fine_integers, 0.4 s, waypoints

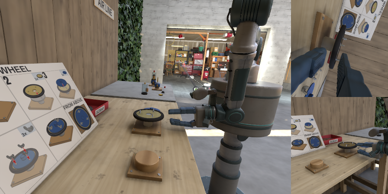R 499 96 896, 91 -41 -12, 10 -5 99, 27. Base. Camera 816 671 1122, -31 -92 -24, -95 31 5
49892,9622,89614,14846,9519,8543,2655,0,0,0

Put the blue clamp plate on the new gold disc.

49257,5825,90246,16121,13560,5023,3155,5,0,-6
